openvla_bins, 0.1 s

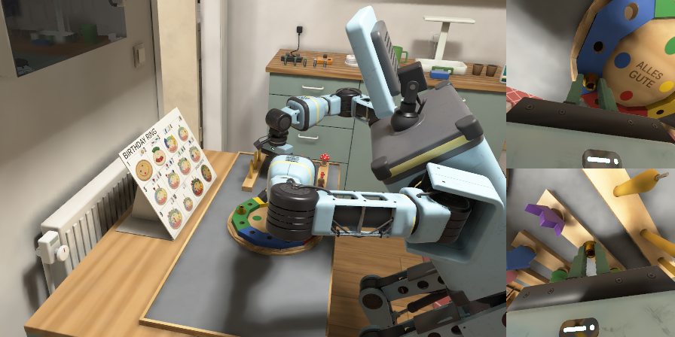R 82 17 1611, -3 89 45, -74 -32 59, 16. L 104 185 1244, -4 89 45, -5 -46 89, 27. Base. Camera 781, 3 -89 -45

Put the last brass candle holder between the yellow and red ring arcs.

128 127 127 128 128 128 0 128 126 127 128 128 128 62 128 128 128
